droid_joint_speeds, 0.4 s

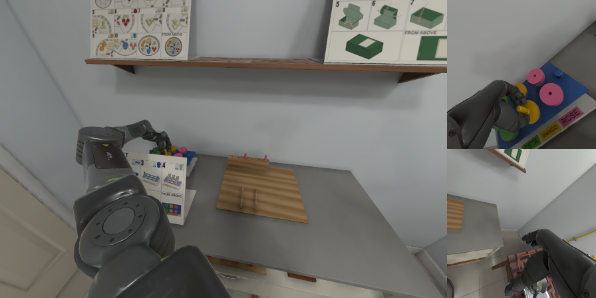R joints 126 49 -63 103 96 -116 55, 350 -233 588, 0 0 -100, 100 0 0, 96, tips 15 -12 123, 21 106 124, 4 106 125, -13 107 122, -28 104 102. L joints 89 95 -117 44 128 -39 -30, 236 841 128, -4 -3 -100, -82 -58 5, 22, tips 15 -28 125, 24 -65 126, 6 -66 125, -10 -41 66, -21 -40 59. Torso joints 389. Base. Head 50 35. Camera 46 70 658, 52 63 -58, 77 -64 0

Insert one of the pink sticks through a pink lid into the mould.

[0.00, 0.00, 0.00, 0.00, 0.00, 0.00, 0.00, 0.00, 0.000, 0.000, 0.000, 0.000, 0.000, 0.000, 0.000, 0.000, 0.000, 0.000, 0.000, 0.000, 0.000, 0.000, 0.000, 0.01, 0.16, 0.65, 0.23, -0.81, -0.34, 0.44, 0.75, 0.000, 0.003, 0.000, 0.000, -0.002, 0.000, 0.000, -0.002, 0.000, 0.000, 0.000, 0.000, 0.000, 0.000, 0.000, 0.000, 0.000, 0.000, 0.000, 0.00, 0.00]
